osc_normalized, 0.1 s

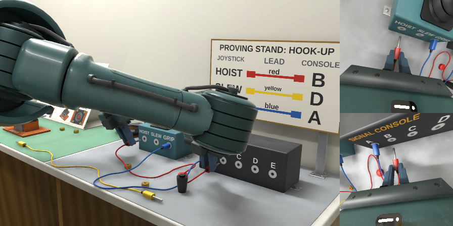R 567 -216 54, 42 18 -89, 5 -98 -17, 14. L 575 102 52, 40 -16 -90, 0 -98 18, 14. Base. Camera -187 -717 406, 74 63 -23, 65 -76 0

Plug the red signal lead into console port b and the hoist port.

[0.000, 0.000, 0.000, 0.000, 0.000, 0.000, 0.88, 0.000, 0.000, 0.000, 0.000, 0.000, 0.000, 0.86, 0.000, 0.000, 0.000]
